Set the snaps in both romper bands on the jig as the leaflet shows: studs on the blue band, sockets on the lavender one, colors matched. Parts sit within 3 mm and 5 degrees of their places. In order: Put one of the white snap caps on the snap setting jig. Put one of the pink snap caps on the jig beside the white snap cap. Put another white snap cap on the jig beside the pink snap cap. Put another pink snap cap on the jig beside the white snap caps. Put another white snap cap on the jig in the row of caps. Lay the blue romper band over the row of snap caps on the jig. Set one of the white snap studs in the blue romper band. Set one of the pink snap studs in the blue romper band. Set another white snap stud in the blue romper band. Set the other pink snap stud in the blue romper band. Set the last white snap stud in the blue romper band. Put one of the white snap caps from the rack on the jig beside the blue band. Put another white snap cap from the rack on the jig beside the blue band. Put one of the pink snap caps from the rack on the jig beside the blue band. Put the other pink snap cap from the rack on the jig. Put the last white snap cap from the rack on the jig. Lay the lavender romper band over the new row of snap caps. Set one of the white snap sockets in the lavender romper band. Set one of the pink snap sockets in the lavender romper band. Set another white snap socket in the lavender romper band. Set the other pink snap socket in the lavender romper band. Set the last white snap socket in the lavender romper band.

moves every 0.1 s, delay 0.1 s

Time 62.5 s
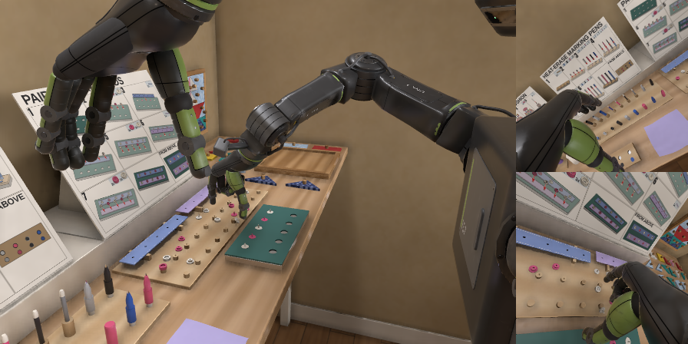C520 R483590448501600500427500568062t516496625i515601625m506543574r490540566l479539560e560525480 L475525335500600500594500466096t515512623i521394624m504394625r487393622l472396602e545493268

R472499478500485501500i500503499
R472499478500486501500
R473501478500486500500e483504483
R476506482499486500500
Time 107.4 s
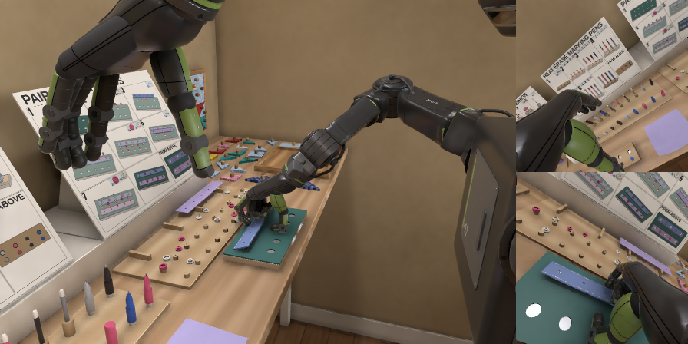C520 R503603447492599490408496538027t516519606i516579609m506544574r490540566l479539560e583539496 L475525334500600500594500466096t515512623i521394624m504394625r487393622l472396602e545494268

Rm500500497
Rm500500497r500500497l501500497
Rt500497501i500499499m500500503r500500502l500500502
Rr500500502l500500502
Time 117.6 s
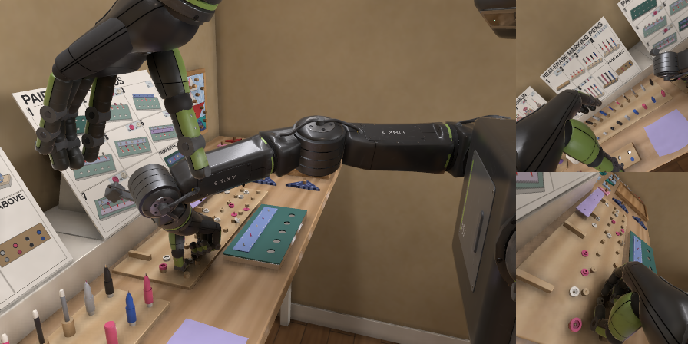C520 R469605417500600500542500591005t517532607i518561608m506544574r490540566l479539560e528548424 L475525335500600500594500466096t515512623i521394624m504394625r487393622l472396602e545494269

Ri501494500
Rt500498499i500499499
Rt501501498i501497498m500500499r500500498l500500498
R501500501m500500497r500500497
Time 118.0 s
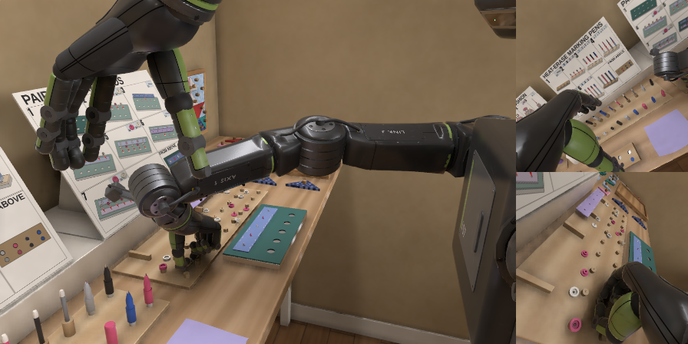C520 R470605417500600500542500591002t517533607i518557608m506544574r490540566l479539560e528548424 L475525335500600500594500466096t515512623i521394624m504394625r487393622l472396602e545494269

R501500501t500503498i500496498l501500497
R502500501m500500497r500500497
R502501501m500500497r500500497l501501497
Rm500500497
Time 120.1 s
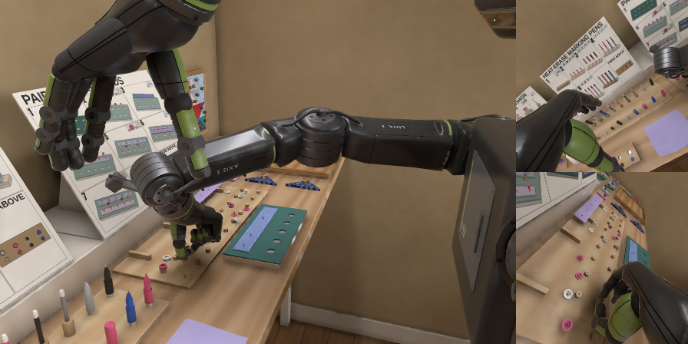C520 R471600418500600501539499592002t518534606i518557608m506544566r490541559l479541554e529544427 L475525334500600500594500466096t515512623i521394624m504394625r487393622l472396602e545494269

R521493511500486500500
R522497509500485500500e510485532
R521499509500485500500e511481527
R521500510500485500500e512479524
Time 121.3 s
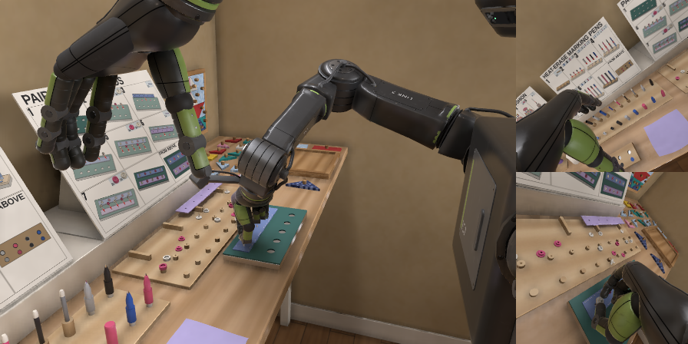C520 R495598429500600500480500598002t518534606i518557608m506544566r490541559l479541554e543527462 L475525335500600500594500466096t515512623i521394624m504394625r487393622l472396602e545494268

hold
hold
hold
R501501501
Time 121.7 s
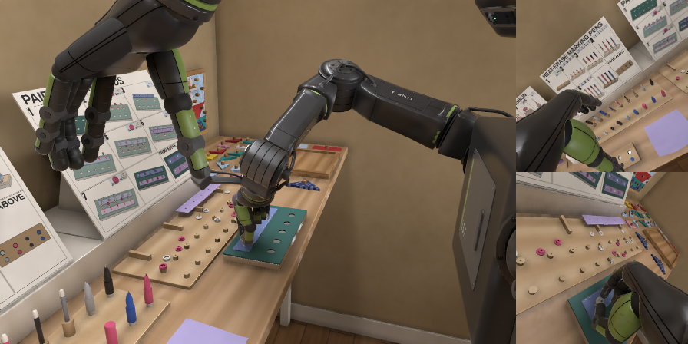C520 R495599429500600500479500598002t518534606i518557608m506544566r490541559l479541554e543527462 L475525335500600500594500466096t515512623i521394624m504394625r487393622l472396602e545494268

R502504502
R502505502
R502504502
hold
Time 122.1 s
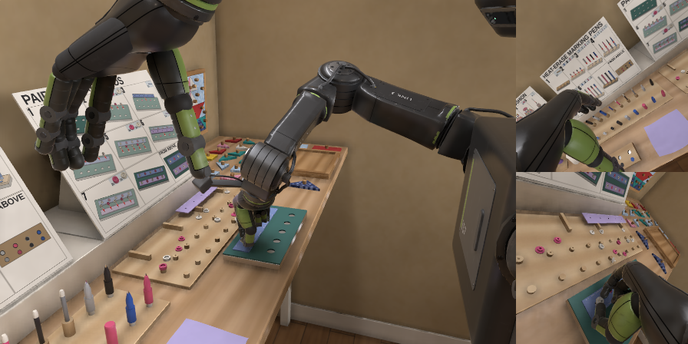C520 R495601429500600500479500598002t518534606i518557608m506544566r490541559l479541554e543528462 L475525335500600500594500466096t515512623i521394624m504394625r487393622l472396602e545494268

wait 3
R501499500
R501500499
hold
hold
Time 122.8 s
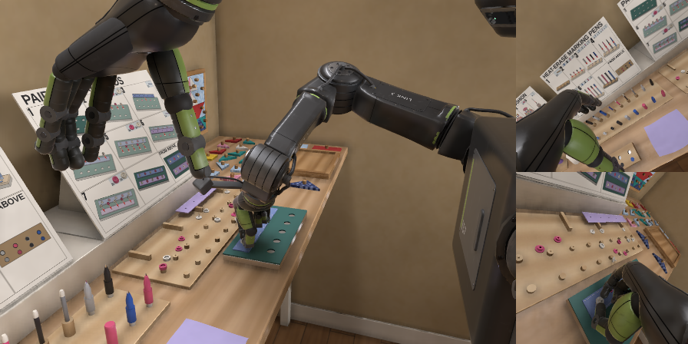C520 R495601429500600500479500598002t518534606i518557608m506544566r490541559l479541554e543528462 L475525335500600500594500466096t515512623i521394624m504394625r487393622l472396602e545494268

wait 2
R500500501
R500501501
R501502501
Rt499502499i501495498r500501499l500500499
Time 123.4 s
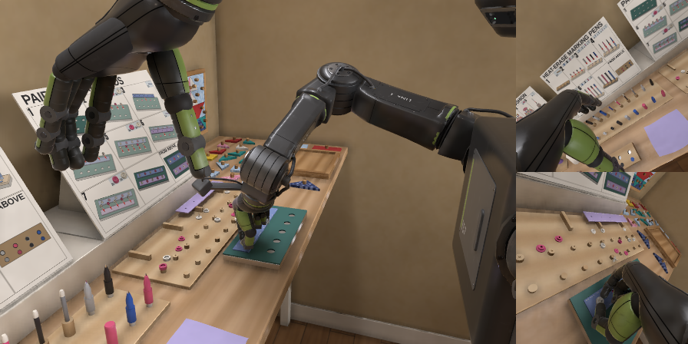C520 R495602429500600500479500598002t518534606i518557608m506544566r490541559l479541554e543529462 L475525335500600500594500466096t515512623i521394624m504394625r487393622l472396602e545494268

hold
Rt500503499
hold
hold
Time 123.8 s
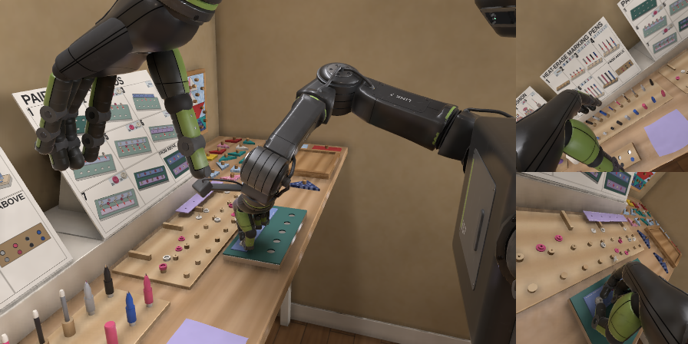C520 R495602429500600500479500598001t518534607i519556608m506544566r490542558l479541553e543529462 L475525335500600500594500466096t515512623i521394624m504394625r487393622l472396602e545494268

hold
R501501500
R502502500
R502502500
Rt500503499
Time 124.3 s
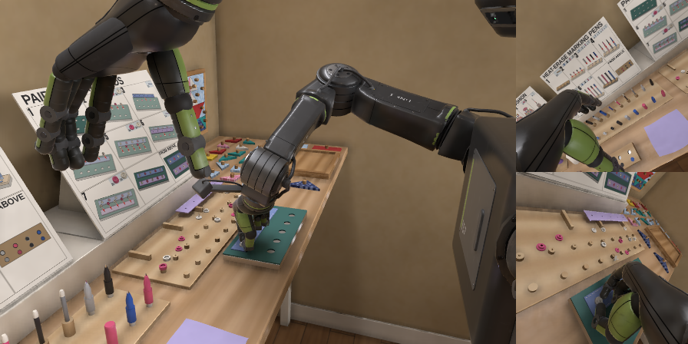C520 R495603429500600500479500598000t518535606i519554607m506544566r490542559l479541553e543529462 L475525335500600500594500466096t515512623i521394624m504394625r487393622l472396602e545494268

R501499501
R501499500
Ri500498500
hold
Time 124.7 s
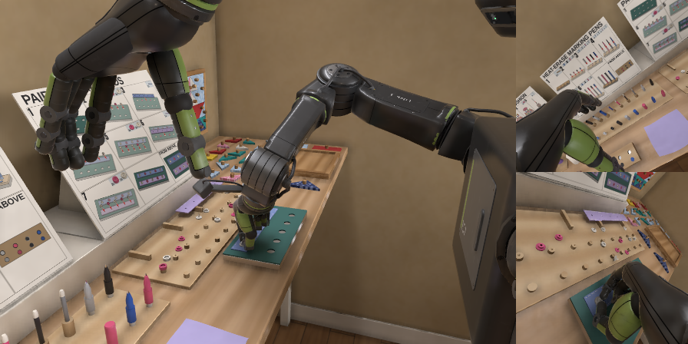C520 R495603429500600500479500598000t517536606i519553607m506544566r490542558l479541553e543529462 L475525335500600500594500466096t515512623i521394624m504394625r487393622l472396602e545494268

hold
Rt500502499
Ri500497499
Ri500499499m500500501r500499501l500500501
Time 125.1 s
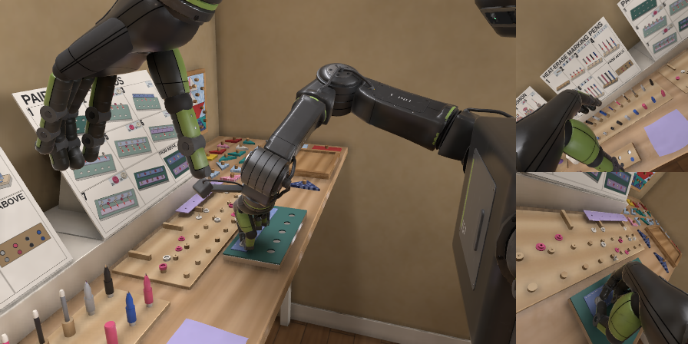C520 R495603429500600500479500598000t517536606i519553607m506544566r490542558l479541553e543529462 L475525335500600500594500466096t515512623i521394624m504394625r487393622l472396602e545494268

Rt501498500i500504500m500500504r500498503l500500502
Rt501495502i499508501m500500505r500498504l500499503
Rt500494501i498509501m500500503r500498504
Rt500494501i499509501m500500505r500499503
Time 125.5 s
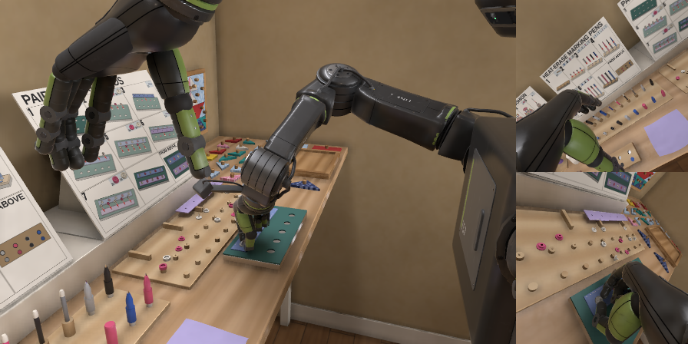C520 R495603429500600500479500598001t518535606i519558607m506544570r490540562l479540556e543529462 L475525335500600500594500466096t515512623i521394624m504394625r487393622l472396602e545494268

Rt500495501i500504500r500500504l500499504
Rt500498500i500501500r500501503
Rt500501500
hold
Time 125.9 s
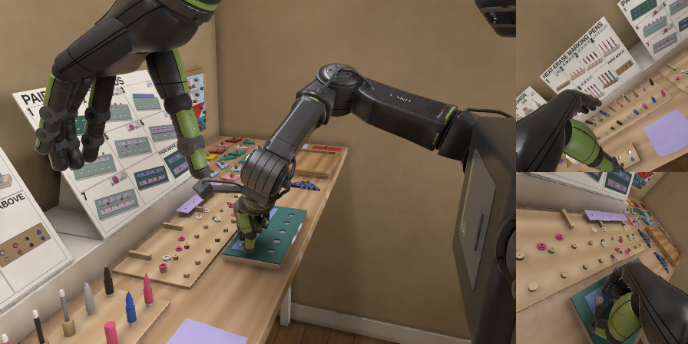C520 R495603429500600500479500598009t518530606i518564607m506543574r490540566l479539560e543529462 L475525335500600500594500466096t515512623i521394624m504394625r487393622l472396602e545494268

Rt500504499i500497499m500500498r500500498l500500498
R501497500t500501500i500499500m499500500r499500500l501500500
R501495500t500499500
R501491500i500501501m500500501r500500501l500500501
R501488501t500499500
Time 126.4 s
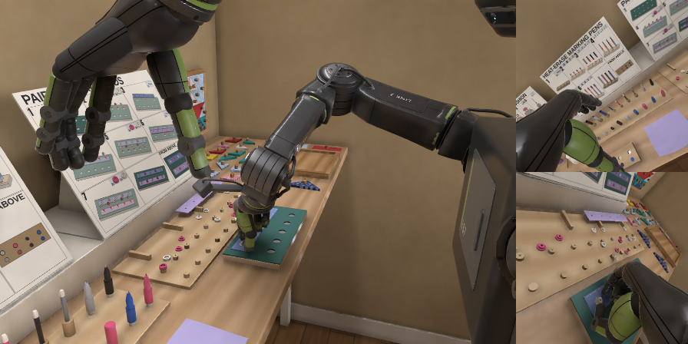C520 R495602429500600500479500598006t518532606i518562607m506543574r490540566l479539559e543529462 L475525335500600500594500466096t515512623i521394624m504394625r487393622l472396602e545494268

R501490501
hold
R501499501
hold
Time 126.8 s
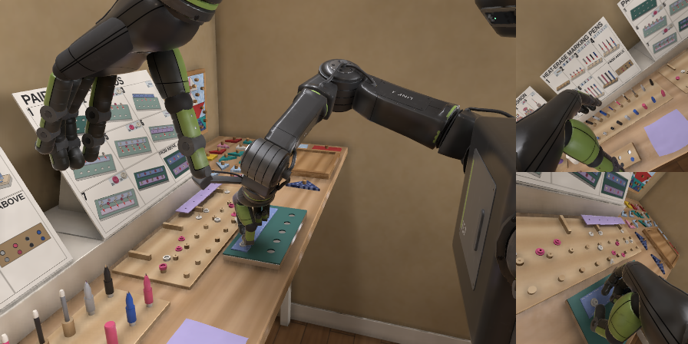C520 R495599429500600500479500598007t518531606i518563608m506543574r490540566l479539560e544527462 L475525335500600500594500466096t515512623i521394624m504394625r487393622l472396602e545494268

hold
hold
R494499500500497500500
R485499501500494500500
R477499501500491500500
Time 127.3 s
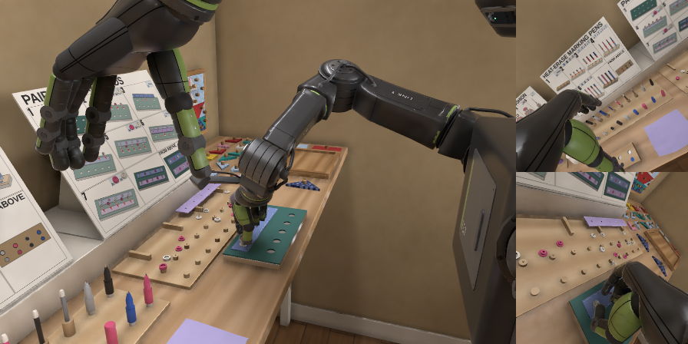C520 R493599429500600500476500597007t518531606i518563608m506543574r490540566l479539560e543527462 L475525335500600500594500466096t515512623i521394624m504394625r487393622l472396602e545494268

R471499502500488501500
R468499502500486501500
R467499502500486501500
R467499502500487501500
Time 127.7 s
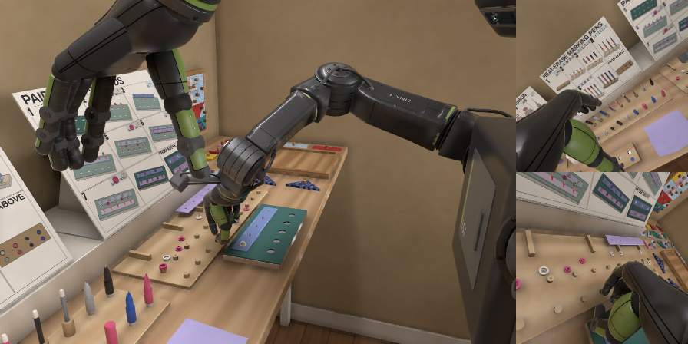C520 R480599430500600500459500591007t518531606i518563608m506543574r490540566l479539560e542529460 L475525335500600500594500466096t515512623i521394624m504394625r487393622l472396602e545494268

R467500502500487501500
R469503501500487501500
R473505501500489501500
R483507500500493501500
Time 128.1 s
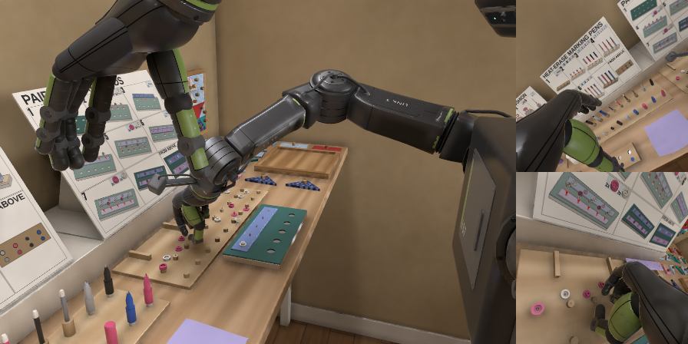C520 R465600430500600500443500582007t518531606i518563608m506543574r490540566l479539560e539532457 L475525335500600500594500466096t515512623i521394624m504394625r487393622l472396602e545494268

R493507500
R499504501
hold
hold
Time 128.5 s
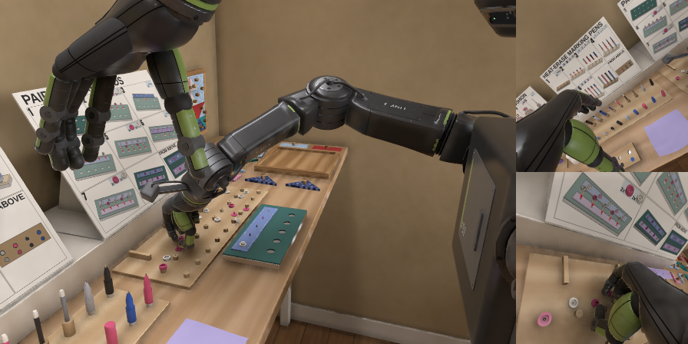C520 R462603431500600500439500579007t518531606i518563608m506543574r490540566l479539560e537534455 L475525335500600500594500466096t515512623i521394624m504394625r487393622l472396602e545494268

hold
R501500500
R501502498
R501503498
R501504499
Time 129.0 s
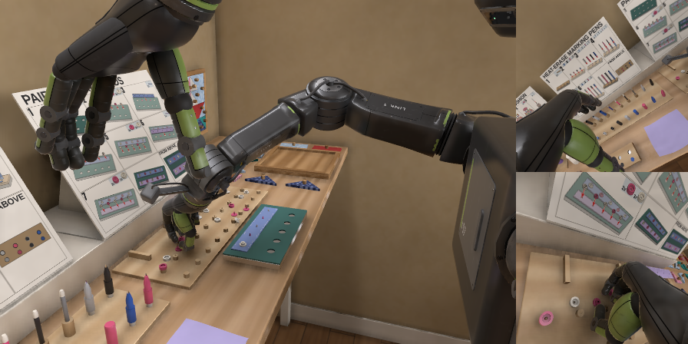C520 R462603430500600500439500579007t518531606i518563608m506543574r490540566l479539560e537535455 L475525335500600500594500466096t515512623i521394624m504394625r487393622l472396602e545494268

R501503499
R502503499
hold
hold
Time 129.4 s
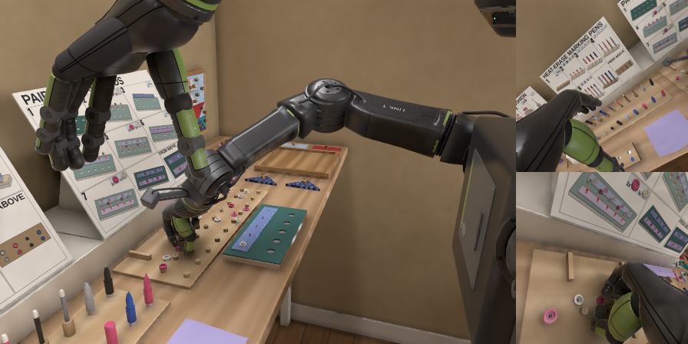C520 R462605429500600500439500580007t518531606i518563608m506543574r490540566l479539560e537536454 L475525335500600500594500466096t515512623i521394624m504394625r487393622l472396602e545494268

R501499501
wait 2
Rt500505500i500495500
hold
Ri501495500
Ri501495500
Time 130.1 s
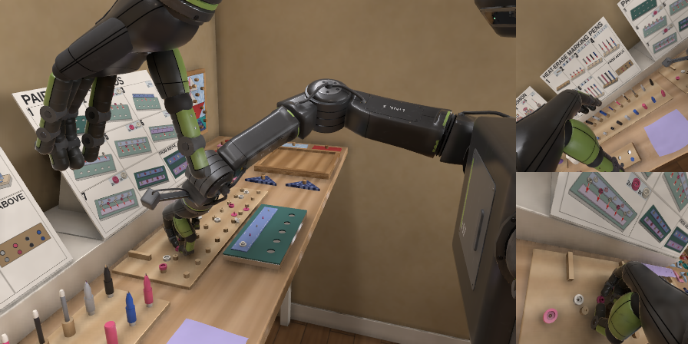C520 R462605429500600500439500580002t518534606i518559608m506543574r490540566l479539560e537536454 L475525335500600500594500466096t515512623i521394624m504394625r487393622l472396602e545494268

Rt500498499i500498499
R501500500t500500498i500497498m500500497r500500497l500501498
R501501500t500501498l501500497
Rt500504499i500497499m500500497r500500497l501500497
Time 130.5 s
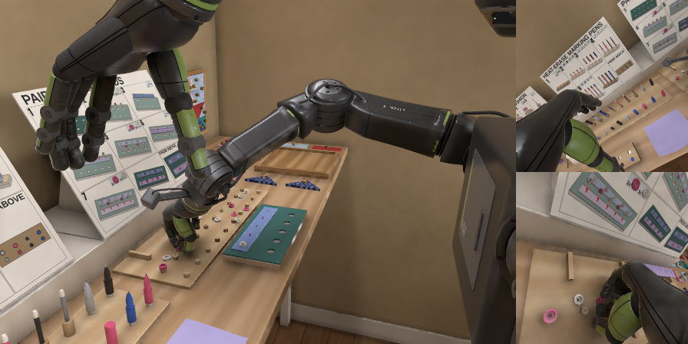C520 R462605429500600500439500580002t518533606i518557608m506543573r490540566l479539559e537536454 L475525335500600500594500466096t515512623i521394624m504394625r487393622l472396602e545494268

Rm500500497r500500497l501500498
Rm500500497r500500497l500500498
R501501501m500500497
Rm500500497r500501498l500501498
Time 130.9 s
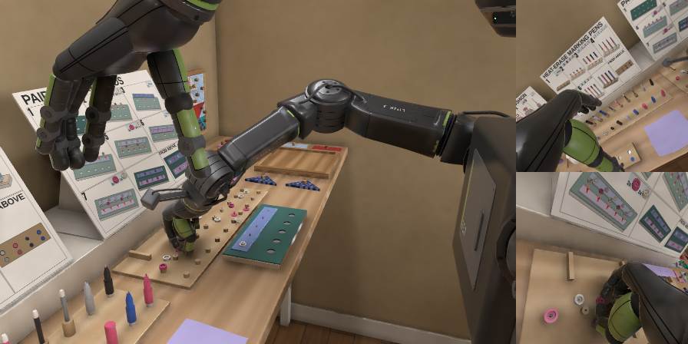C520 R462605429499600500439499580002t518534606i518557608m506544569r490540562l479539556e537536454 L475525335500600500594500466096t515512623i521394624m504394625r487393622l472396602e545494268

hold
R501500501
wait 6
R501496501
R502492501
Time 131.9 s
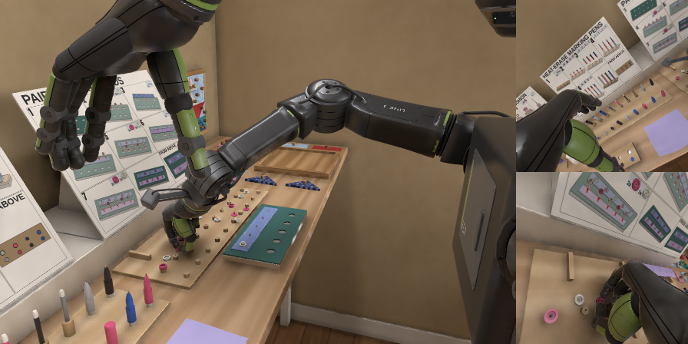C520 R462605429499600500439499579002t518534606i518557608m506544566r490541560l479540554e537536454 L475525335500600500594500466096t515512623i521394624m504394625r487393622l472396602e545494268

R502490501
R503489501
R504486501
R506484502
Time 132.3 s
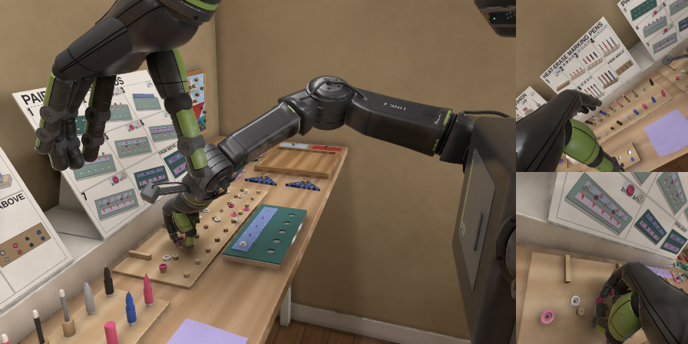C520 R462602430500600500439499580002t518534607i518557608m506544566r490541560l479540554e537534455 L475525335500600500594500466096t515512623i521394624m504394625r487393622l472396602e545494268

R513483504
R521484507
R528490508
R532496509
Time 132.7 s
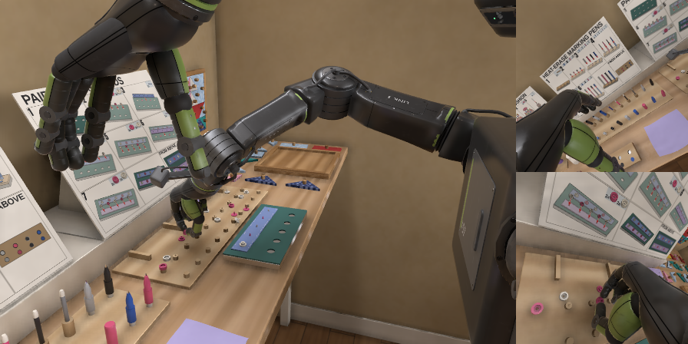C520 R467595431499600500439499580002t518534607i518557608m506544566r490541560l479540554e541529459 L475525335500600500594500466096t515512623i521394624m504394625r487393622l472396602e545494268

R533499510499500499500
R533499510
R533499510500500499500
R532498510
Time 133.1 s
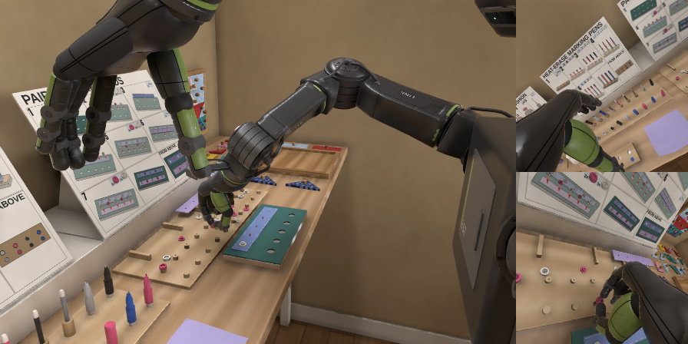C520 R481595435500600499439500579002t518534607i518557608m506544566r490541560l479540554e548526469 L475525335500600500594500466096t515512623i521394624m504394625r487393622l472396602e545494268

R532500510
R530502510
R522504508
R513504505
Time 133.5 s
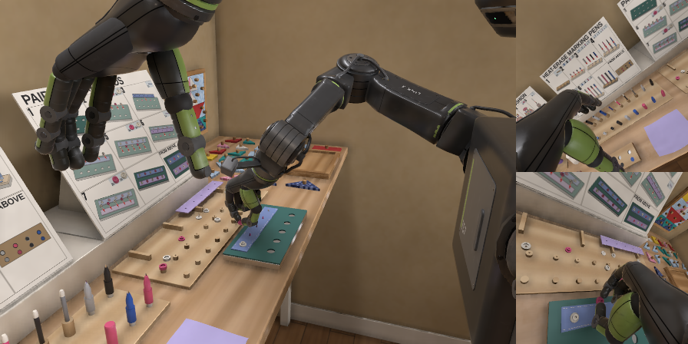C520 R495595439500600500439500579002t518534607i518557608m506544566r490541560l479540554e556525477 L475525335500600500594500466096t515512623i521394624m504394625r487393622l472396602e545494268

R506502502
hold
hold
hold
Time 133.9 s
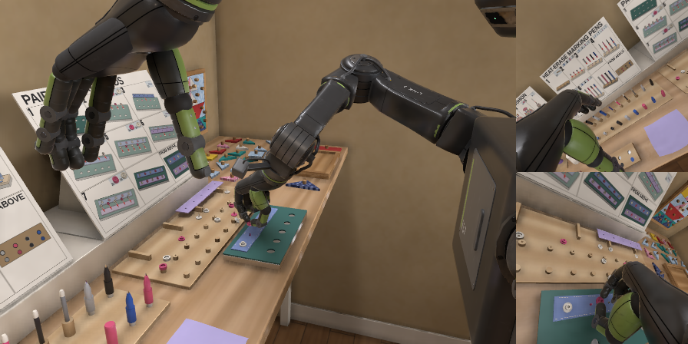C520 R498596440500600500439500579002t518534607i518557608m506544566r490541560l479540554e558525478 L475525335500600500594500466096t515512623i521394624m504394625r487393622l472396602e545494268

hold
R501502500
R501504500
R501505499
R501504499
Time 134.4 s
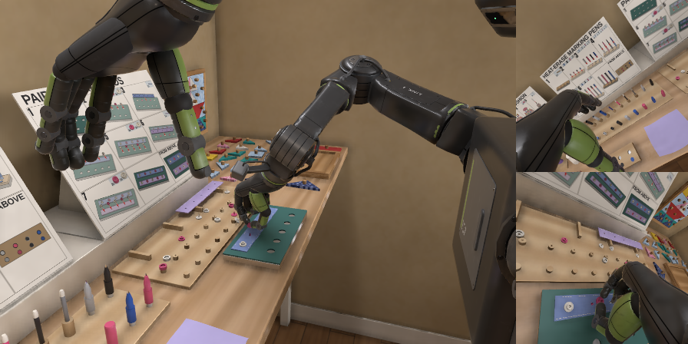C520 R498598440500600500439500579002t518534607i518557608m506544566r490541560l479540554e558526478 L475525335500600500594500466096t515512623i521394624m504394625r487393622l472396602e545494268

R500504499
R500504499
R501504499
hold
